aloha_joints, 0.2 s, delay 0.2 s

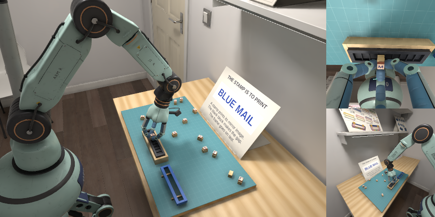R joints -1 27 110 0 54 120, 356 9 77, -35 -1 -94, -45 -88 18, 10, tips 0 -14 147, 13 8 146, -8 5 144. Torso joints 252. Base. Camera 169 -698 755, 26 76 -60, 94 -35 -3
[-0.025, 0.464, 1.924, -0.008, 0.950, 2.103, 0.07, 0.000, -0.014, 0.147, 0.013, 0.008, 0.146, -0.008, 0.005, 0.144, 0.252, 0.000, 0.000, 0.000]

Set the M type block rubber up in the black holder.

[-0.024, 0.476, 1.925, -0.008, 0.936, 2.102, 0.00, 0.000, -0.010, 0.145, 0.009, 0.003, 0.144, -0.008, 0.005, 0.144, 0.252, 0.000, 0.000, 0.000]
